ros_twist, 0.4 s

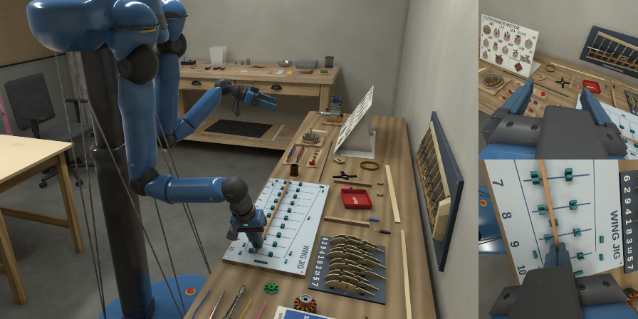R 409 -278 38, 28 22 -94, 94 -26 22, 6. L 467 330 310, 94 0 -34, 0 -100 0, 94. Base. Camera 424 -1284 752, -6 92 -40, 100 6 -2

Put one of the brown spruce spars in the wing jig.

right_twist: {linear: {x: 0.006, y: -0.001, z: -0.006}, angular: {x: 0.08, y: 0.30, z: 0.00}}
right_gripper: {position: 0.000}
left_twist: {linear: {x: 0.000, y: 0.000, z: 0.000}, angular: {x: 0.00, y: 0.00, z: 0.00}}
left_gripper: {position: 0.094}
cmd_vel: {linear: {x: 0.000, y: 0.000}, angular: {z: 0.000}}
